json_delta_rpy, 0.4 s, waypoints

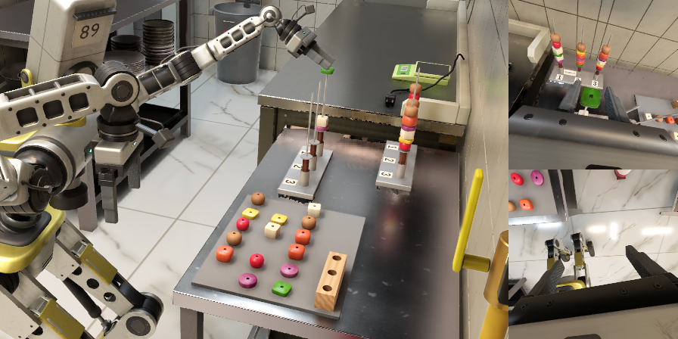R 279 -292 277, 0 0 -100, 0 -100 0, 110. L 611 504 310, 84 -17 -52, -20 -98 0, 43. Base. Camera 603 -1158 812, -10 88 -46, 99 14 5

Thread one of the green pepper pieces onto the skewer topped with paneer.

{"right": {"position": {"x": 0.3, "y": 0.2, "z": -0.2}}, "left": {"position": {"x": 0.7, "y": -0.9, "z": 0.4}, "rotation": {"roll": -3.7, "pitch": -16.8, "yaw": -2.7}, "grip": 0.24}}
